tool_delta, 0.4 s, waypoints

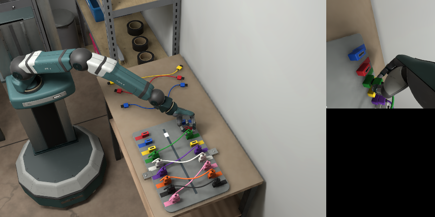R 119 1380 1031, 25 80 -54, 92 -3 38, 10, tips 15 29 124, 15 63 125, 7 45 63. Base. Camera 1434, 0 76 65, 100 0 0

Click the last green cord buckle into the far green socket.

R511499516499499502490t504530488i506470486m500500500 B500500500
